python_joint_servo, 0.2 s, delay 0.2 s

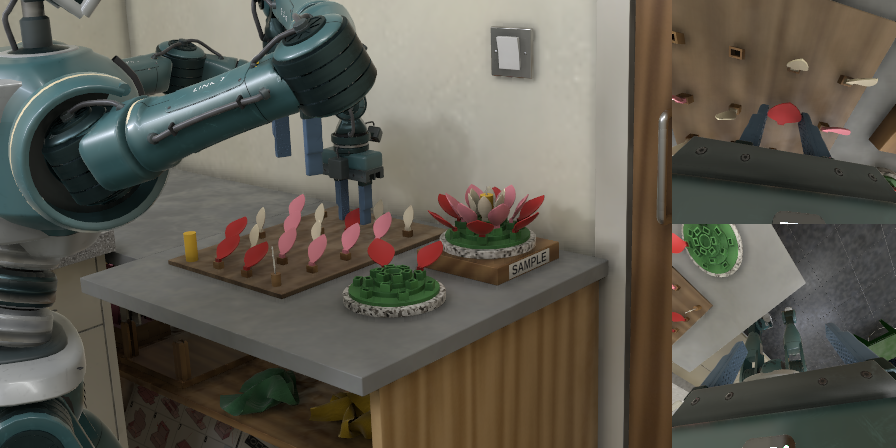R joints 116 45 -86 124 -62 98 -99, 322 -144 1148, 0 0 -100, 0 -100 0, 110. L joints 90 39 -108 61 -81 75 -135, 581 324 912, 0 1 -100, 40 -92 -1, 43. Torso joints 428. Base. Camera -133 -1489 1472, 34 90 -28, 93 -37 -6
right.servo_j([2.025, 0.787, -1.505, 2.159, -1.084, 1.705, -1.724])
right.gripper.move(0.110)
left.servo_j([1.577, 0.677, -1.893, 1.066, -1.413, 1.300, -2.364])
left.gripper.move(0.043)
torso.move(0.428)
base.move(0.000, 0.000, 0.000)

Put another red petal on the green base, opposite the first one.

left.servo_j([1.660, 0.683, -1.882, 1.148, -1.404, 1.373, -2.035])
left.gripper.move(0.039)
